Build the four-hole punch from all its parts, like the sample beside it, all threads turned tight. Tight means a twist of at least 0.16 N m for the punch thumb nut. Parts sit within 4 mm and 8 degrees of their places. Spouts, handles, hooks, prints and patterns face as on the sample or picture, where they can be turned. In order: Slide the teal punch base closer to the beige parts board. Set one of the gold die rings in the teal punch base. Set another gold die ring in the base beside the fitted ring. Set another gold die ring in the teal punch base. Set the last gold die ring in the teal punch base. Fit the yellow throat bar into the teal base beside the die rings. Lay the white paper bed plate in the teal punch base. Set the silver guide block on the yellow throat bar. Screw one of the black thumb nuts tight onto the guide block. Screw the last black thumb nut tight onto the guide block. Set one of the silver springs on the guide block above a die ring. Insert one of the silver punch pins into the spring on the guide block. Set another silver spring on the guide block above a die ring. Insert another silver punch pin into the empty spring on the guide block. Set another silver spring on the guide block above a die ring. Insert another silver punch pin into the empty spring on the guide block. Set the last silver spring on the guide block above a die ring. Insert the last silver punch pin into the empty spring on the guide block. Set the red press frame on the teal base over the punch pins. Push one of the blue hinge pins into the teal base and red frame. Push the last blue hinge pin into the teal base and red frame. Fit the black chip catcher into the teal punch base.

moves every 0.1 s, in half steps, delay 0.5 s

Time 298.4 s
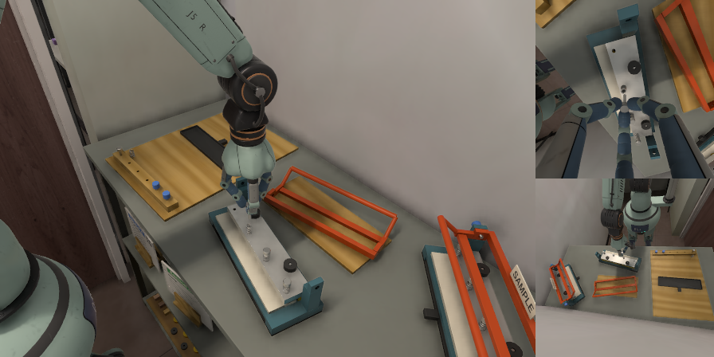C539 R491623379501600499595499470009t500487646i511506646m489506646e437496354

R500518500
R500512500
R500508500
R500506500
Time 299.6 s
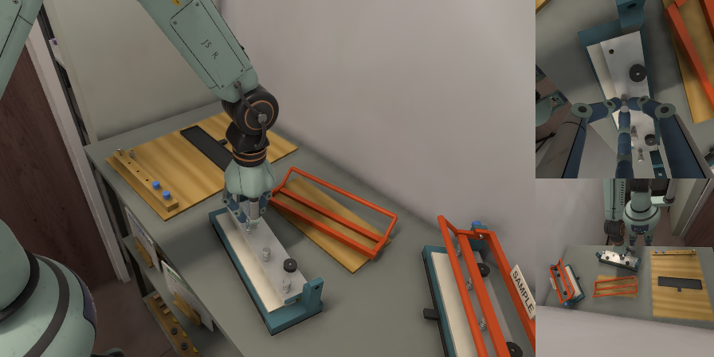C539 R491634379499600498595500470009t500487646i511506646m489506646e444501358

R500508500
hold
R500502500t500506497i493496496m508496496
Rt500502499i498499499m503499499
Rt500499500i501501500m499500500
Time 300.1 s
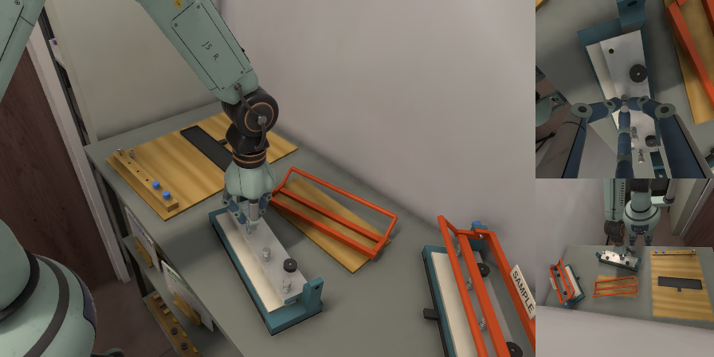C539 R491634379499600498595500470009t500487646i511506646m489506646e444502358

Rt500497500i503501500m497501500
Rt500495500i504502500m496502500
hold
Rm496502500
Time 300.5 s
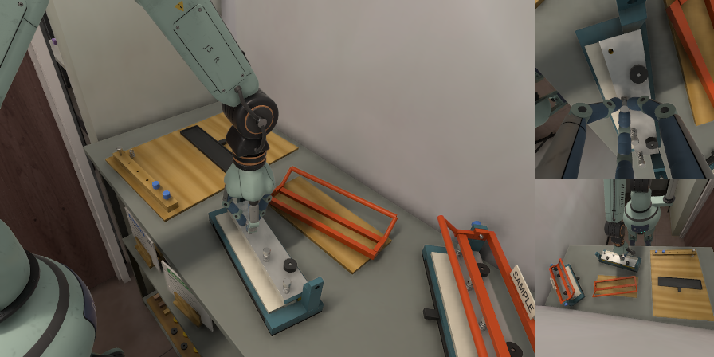C539 R491635379499600498595500470010t500487646i512506646m489506646e445502358

Ri502502500m497502500
hold
Rt500499500
hold
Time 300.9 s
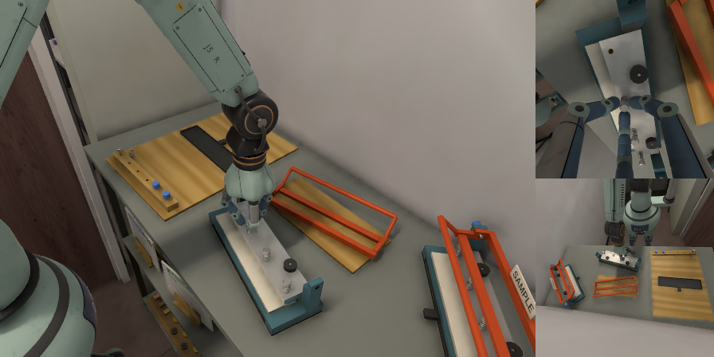C539 R491635379499600498595500470017t500483646i515508646m486508647e445502358

hold
R500498500
R500494500m501500499
R496486502t500503499i496498498m505497498
R493476507t500499500i501500500m501500500
R482464518t500502500i497498499m503498499
